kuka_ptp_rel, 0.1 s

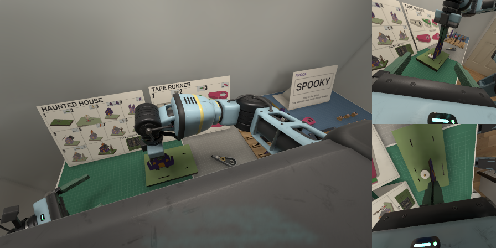R joints 79 12 -84 102 -109 95 -1, 360 11 143, -1 0 -100, -100 2 1, 3. L joints -22 27 18 124 110 -63 101, 286 238 161, 45 -88 -14, -89 -46 -1, 109. Torso joints 510. Base. Camera 97 -22 623, 62 -18 -76, -28 -96 0

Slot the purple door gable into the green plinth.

R: PTP_REL {A1 -0.11, A2 -0.17, A3 -0.39, A4 -0.21, A5 -0.67, A6 -0.25, A7 0.03}
R: GRIP(0.4)
